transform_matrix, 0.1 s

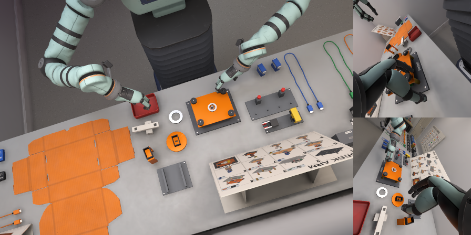R 426 -200 242, -1 0 -100, 53 85 -1, 30, tips 13 18 105, 18 61 105, 4 60 105. L 371 131 67, 0 0 -100, -28 96 0, 66, tips 12 -2 105, 18 -77 106, 3 -84 105. Base. Camera 854 -46 1124, -36 -5 -93, 26 95 -15
right matrix: -0.848 0.531 -0.013 0.426 0.531 0.848 -0.004 -0.200 0.009 -0.011 -1.000 0.242; gripper: 0.030; thumb: 0.013 0.018 0.105; index: 0.018 0.061 0.105; middle: 0.004 0.060 0.105
left matrix: -0.961 -0.277 -0.002 0.371 -0.277 0.961 -0.002 0.131 0.003 -0.002 -1.000 0.067; gripper: 0.066; thumb: 0.012 -0.002 0.105; index: 0.018 -0.077 0.106; middle: 0.003 -0.084 0.105
base: 0.000 0.000 0.000

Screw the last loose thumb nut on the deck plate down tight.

right matrix: -0.847 0.531 -0.013 0.425 0.531 0.847 -0.005 -0.200 0.008 -0.012 -1.000 0.242; thumb: 0.013 0.017 0.105; index: 0.018 0.061 0.106
left matrix: -0.961 -0.277 -0.006 0.363 -0.277 0.961 0.000 0.144 0.006 0.002 -1.000 0.067; gripper: 0.062; thumb: 0.013 -0.002 0.105; middle: 0.003 -0.076 0.105
